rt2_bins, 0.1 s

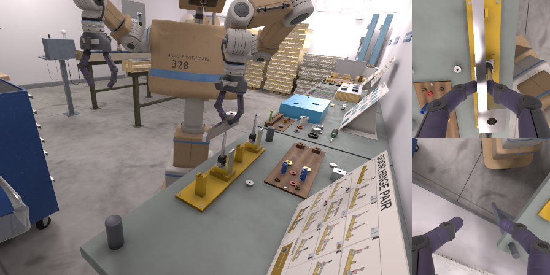R 357 -291 1147, 0 0 -100, 12 99 0, 50, tips 0 -33 146, 0 33 147. L 394 132 1066, -1 0 -100, -56 -83 0, 6, tips 0 12 145, 0 -10 146. Base. Camera 1070 51 1311, -91 2 -42, -2 100 8

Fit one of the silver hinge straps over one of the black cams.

0 128 128 128 128 128 128 154 128 128 128 128 128 128 131 124 126 129 128 128 255 128 128 128 128 128 128 128 128 128
